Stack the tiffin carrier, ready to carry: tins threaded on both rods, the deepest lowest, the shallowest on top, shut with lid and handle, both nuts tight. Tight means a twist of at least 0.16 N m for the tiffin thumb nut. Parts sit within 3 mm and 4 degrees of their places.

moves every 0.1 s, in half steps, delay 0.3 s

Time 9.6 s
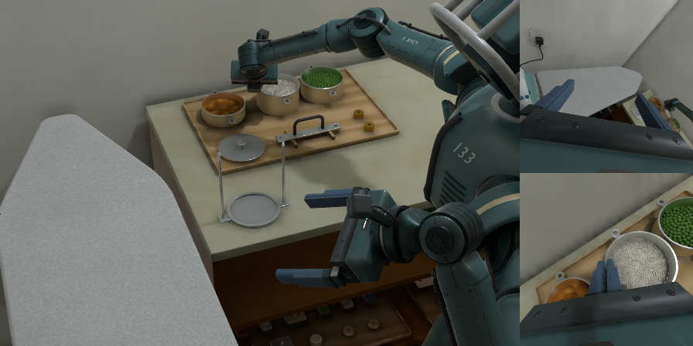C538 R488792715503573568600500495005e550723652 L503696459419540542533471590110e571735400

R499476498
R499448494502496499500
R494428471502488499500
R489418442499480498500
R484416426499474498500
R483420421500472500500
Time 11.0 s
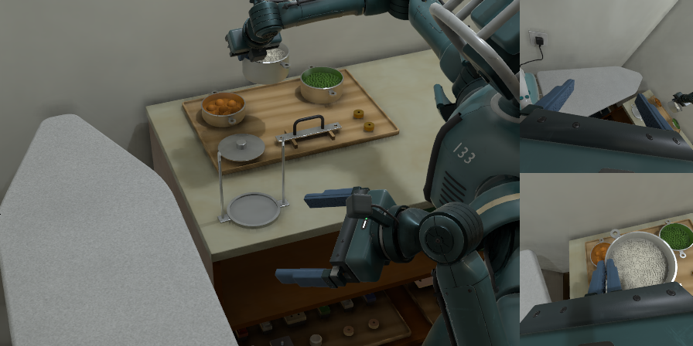C538 R481751680474573563592500538005e569706660 L503696459419540542533472590110e571735400

R498480387500464500500e499490498
R502490382500462500500e495486496
R505498383499462498500
R505498383499464498500
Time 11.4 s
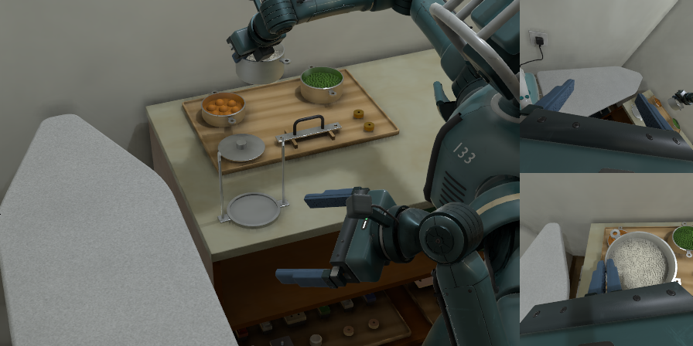C538 R479742658459573554579500561005e570704661 L503696459419540542533472590110e571735400

R507500382502464499500
R507500379502462499500
R507500379500462500500e469482483
R509500383500462500500e467478480
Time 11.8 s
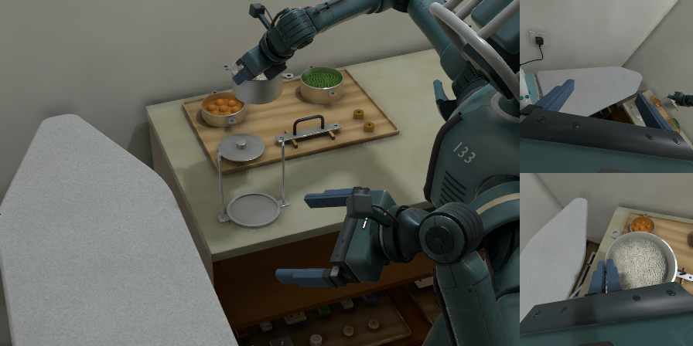C538 R480741633446574540560501580005e568702660 L503696459419540542533472590110e571735400

R516502386500466500500e463480478
R521504387500468500500e460484475
R530508389500468500500e459484471
R536510392500470500500
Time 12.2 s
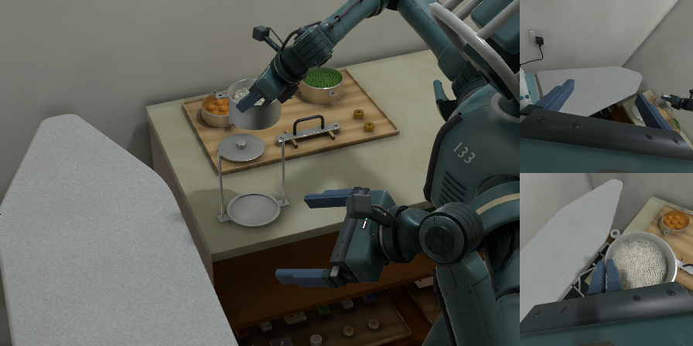C538 R482741607436574524535501594005e562698656 L503696459419540542533471590110e571735400

R539512398502472499500
R540514407502476499500
R532512432500482500500
R519506458500490500500
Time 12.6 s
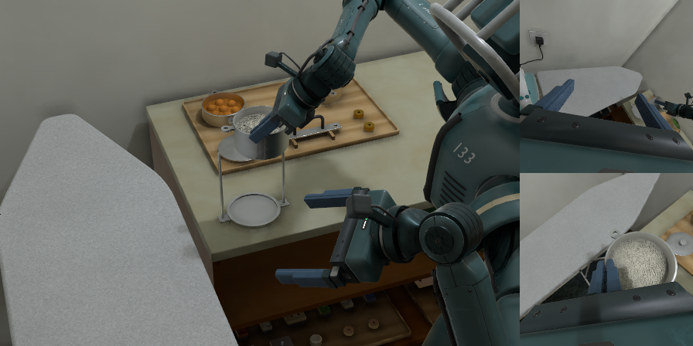C538 R489743583433574508513501599005e553695650 L503696459419540542533472590110e571735400

R512502477500494500500
R507500489
R502500496
hold
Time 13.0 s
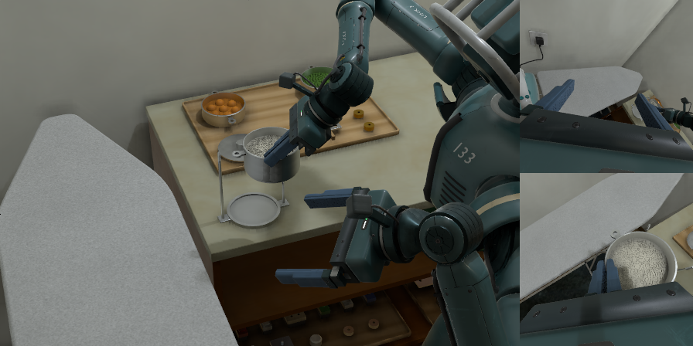C538 R495746570433574500502501600005e545693643 L503696459419540542533472590110e571735400

R500498500503500501500
hold
hold
R493500523
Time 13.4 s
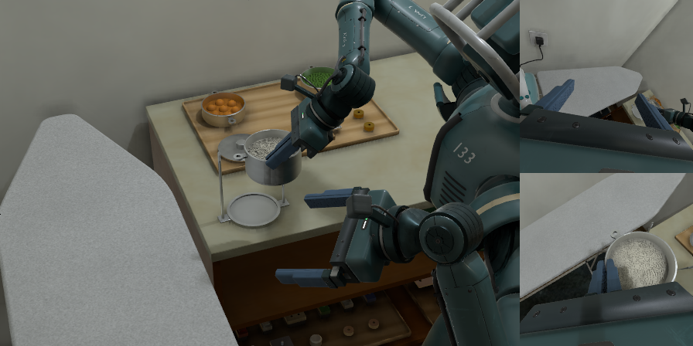C538 R495746569433574499501501600005e544693643 L503696459419540542533471590110e571735400

R482500548
R472500575
R465498590e573526559
R463500599e576528553
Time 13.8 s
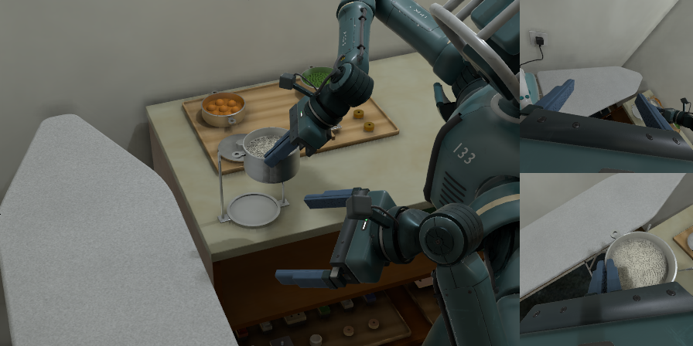C538 R494746572433574500501501600005e545694644 L503696459419540542533471590110e571735400

R465504593e567526542
R476526565e544522527
R488548535503500501500
R497552511
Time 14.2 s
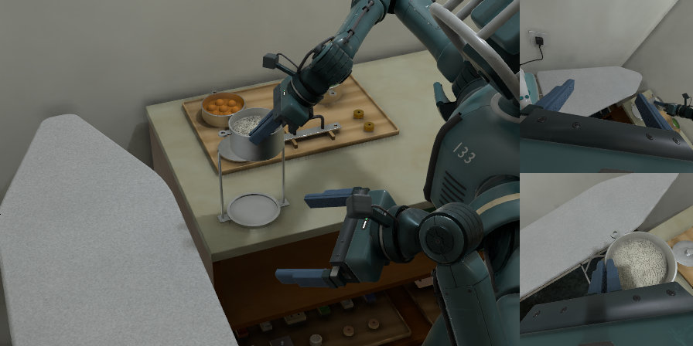C538 R486747591433574500501501600005e560700655 L503696459419540542533471590110e571735400

R499542503
R502522499
R502506499
R502498499
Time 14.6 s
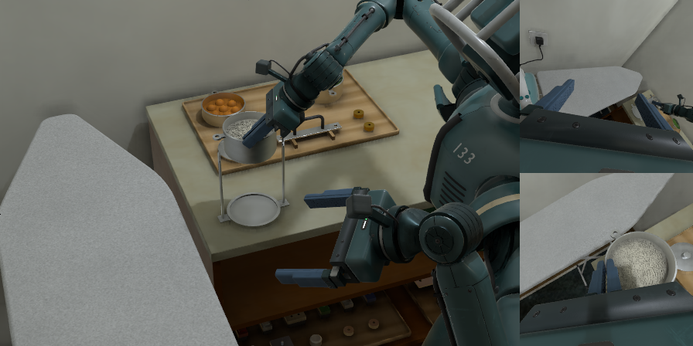C538 R484756598433574500500500600005e565705659 L503696459419540542533471590110e571735400

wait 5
R501498502
hold
hold
hold
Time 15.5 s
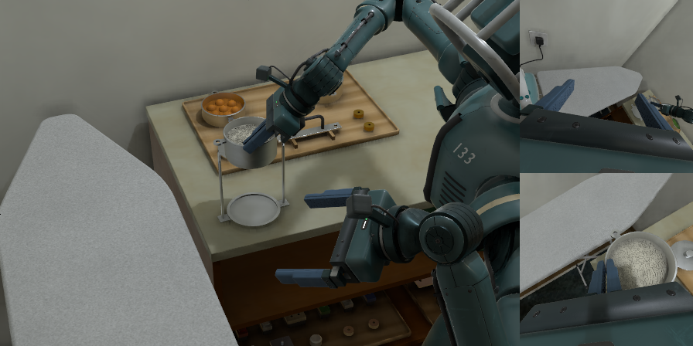C538 R484758598433574500500500600005e565706659 L503696459419540542533471590110e571735400

R501498497
R501502495
R502504492503500501500
R501506490
R501504490504500502500
R502504492
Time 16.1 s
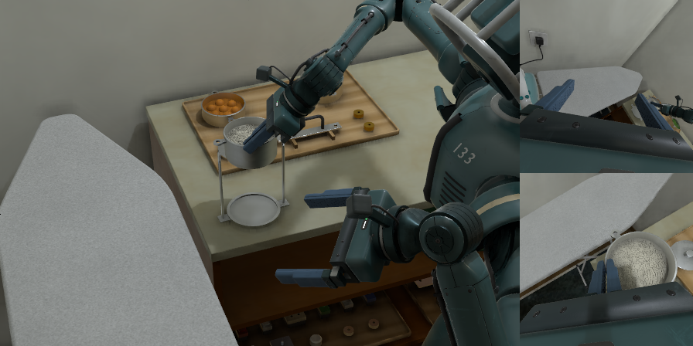C538 R484758598433574500500500600005e564706659 L503696459419540542533471590110e571735400

R502506492503500501500
R501508495
R501508497
R502510499
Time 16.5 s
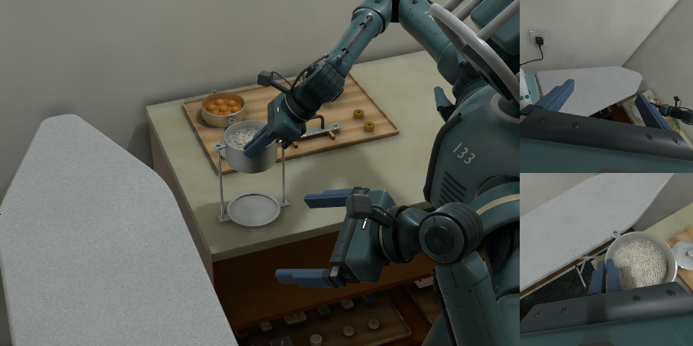C538 R484760596432573501500499600005e562706658 L503696459419540542533471590110e571735400

R500510500
R500510500
R500508500
R500506500
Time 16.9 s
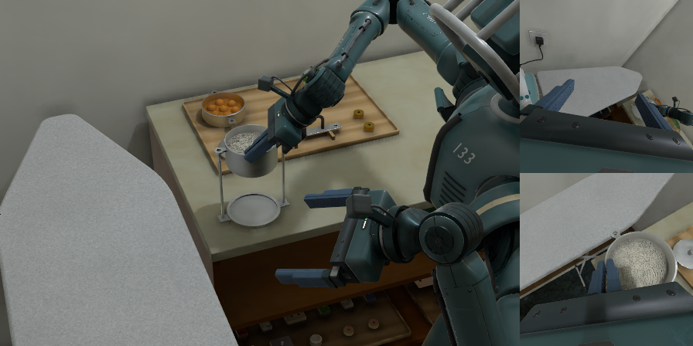C538 R484762595432573501500498600005e561707657 L503696459419540542533471590110e571735400

hold
R502500499503502501500
hold
hold
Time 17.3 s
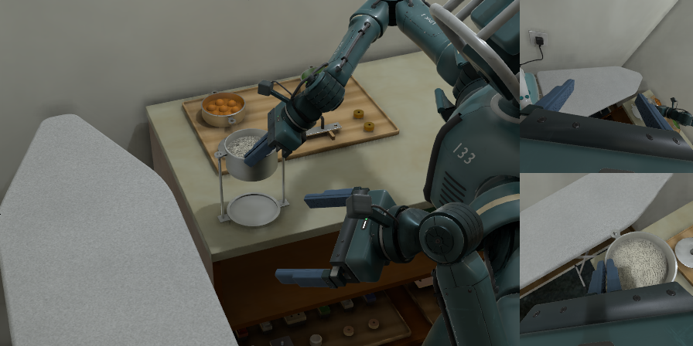C538 R484764595432573501500498600005e560708657 L503696459419540542533471590110e571735400

R501518502
R501542502
R500558500
R500564500
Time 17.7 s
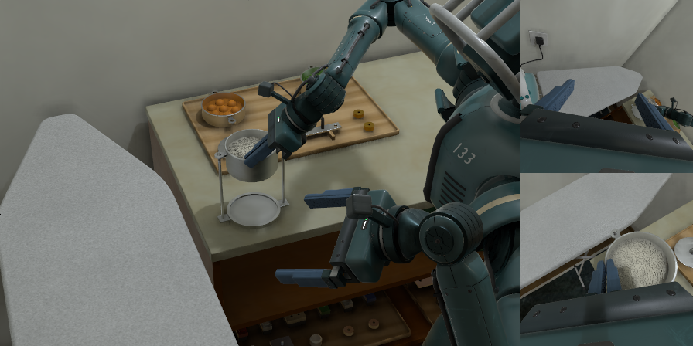C538 R484764595432573502501498600005e560707657 L503696459419540542533471590110e571735400

R501568502
R501568502e484524496
R500558500e486522492
R502550499e485520490
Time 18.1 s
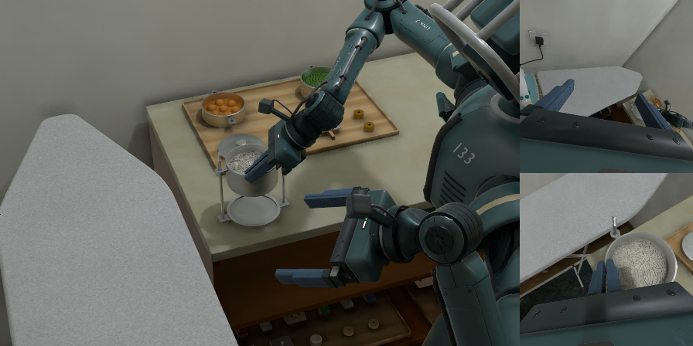C538 R484776595432573502501498600005e557712656 L503696459419540542533471590110e571735400

R503536501
R503522501
R500510500
R500506500500500500515
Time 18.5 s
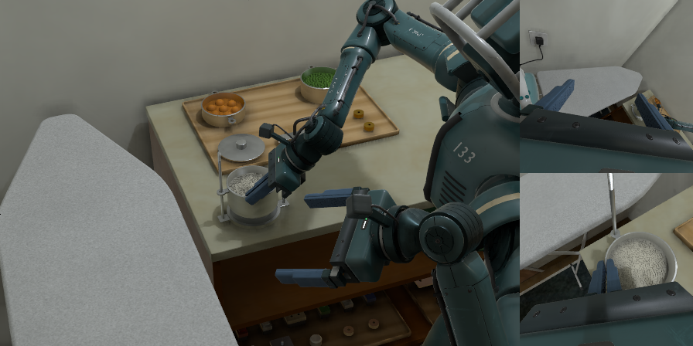C538 R484790595432573502501498600005e554718654 L503696459419540542533471590110e571735400

R500502500500500500510
hold
hold
hold
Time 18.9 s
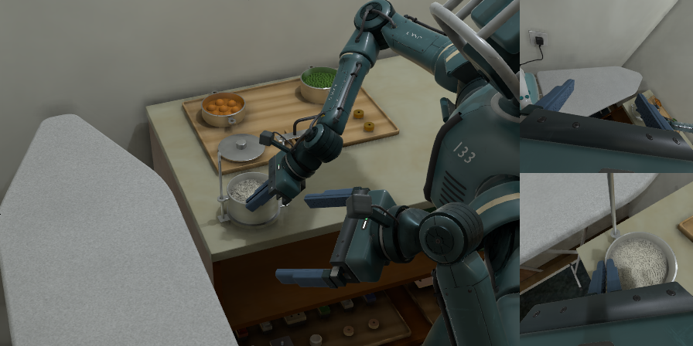C538 R484793595431573502501498600008e554719654 L503696459419540542533471590110e571735400

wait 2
R500476500
R500446500
R500418500
R500402500
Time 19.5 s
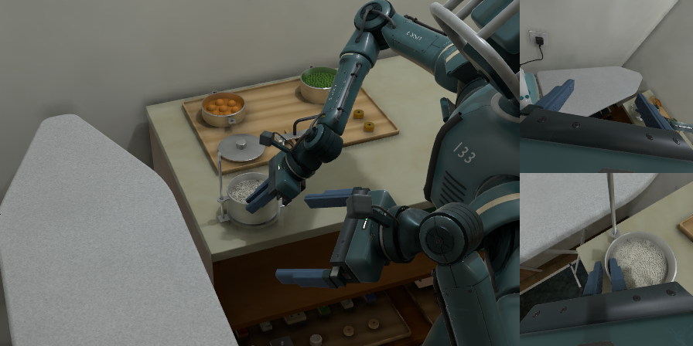C538 R484793595432573502501498600015e554720654 L503696459419540542533471590110e571735400

R501392502
R502390508500502500504
R507398531500510500500e538460512
R510416557500520500500
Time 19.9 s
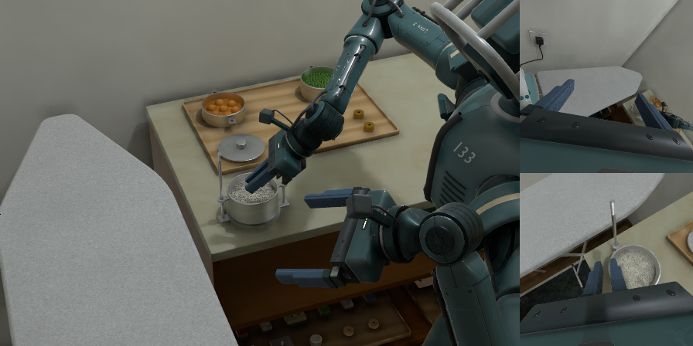C538 R484777595432573502501498600015e557713656 L503696459419540542533471590110e571735400

R515444584500530500497
R519472603501536502500
R522492611501538502500
R522498611501538502500
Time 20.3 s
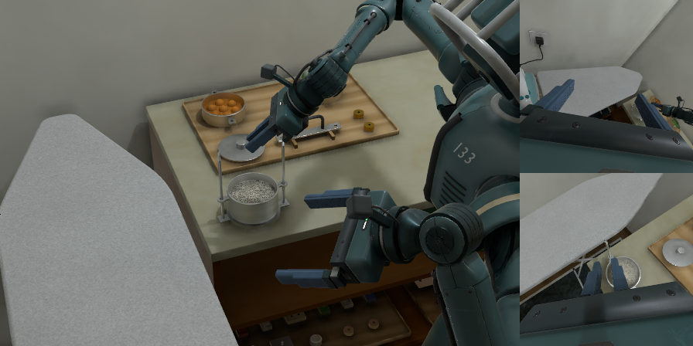C538 R486755602432573507509498600019e566705659 L503696459419540542533471590110e571736400

R523500610503538501500
R524500611503538501500
R523500610501538502500
R525502608501538502500
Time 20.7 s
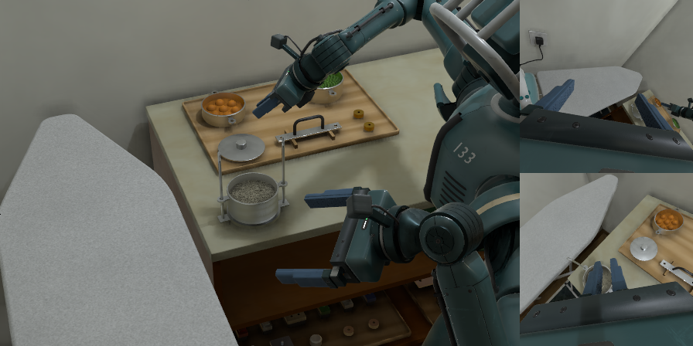C538 R490752625436572526535498594016e579709664 L503696459419540542533471590110e571735400

R526502610503538501500
R525500608503538501500
R526502606501538502500
R527506607501538502500
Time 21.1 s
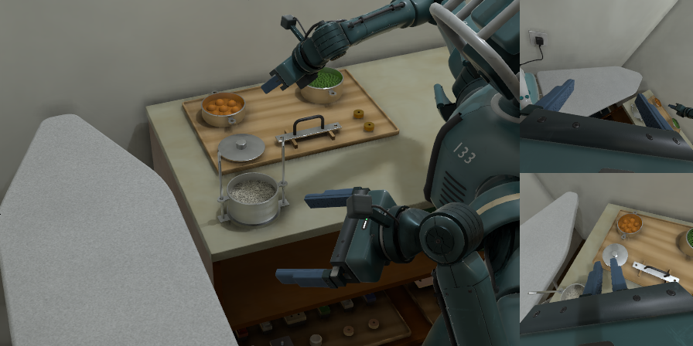C538 R496752649445571544560498580016e590713665 L503696459419540542533471590110e571735400

R527516607501538502500
R527528605501538502500
R526540603503536501500
R525550597503534501500
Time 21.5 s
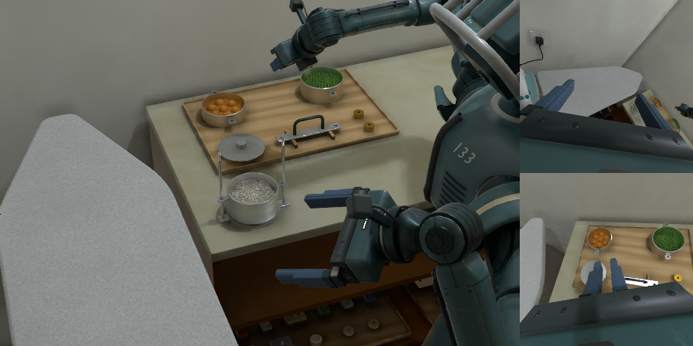C538 R501752673459570558580498559016e595715665 L503696459419540542533471590110e571735400

R524556595501534502500
R523560593501534502500
R524560591501532502500
R524560588501532502500e457492498 Le500498500
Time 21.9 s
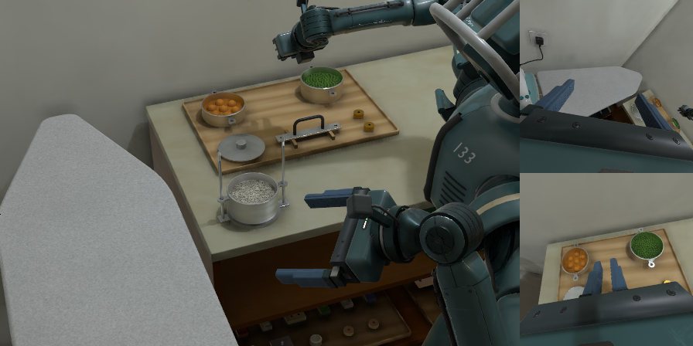C538 R507761695476569568594498535016e595716665 L503696459419540542533471590110e571735400

R522560584501532502500
R518554578503528501500
R514554550500518500500
R504542523501508502500
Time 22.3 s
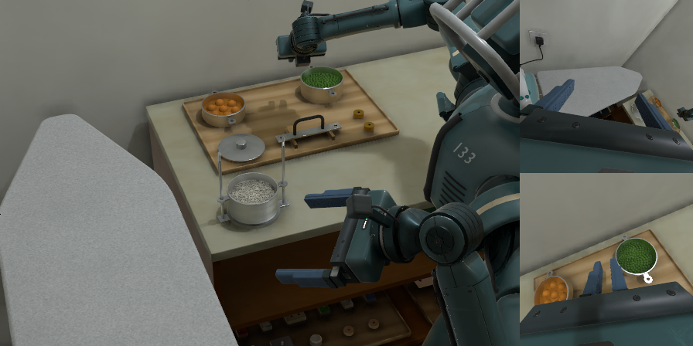C538 R513774716494569572599498510016e588716665 L503696459419540542533472590110e571735400

R500524504
R497508499500500500500
hold
hold
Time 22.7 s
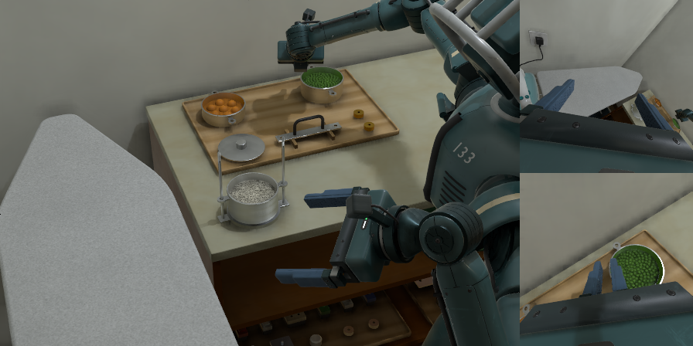C538 R516785728504568573600499495016e579716664 L503696459419540542533472590110e571735400

hold
hold
R502502499
hold
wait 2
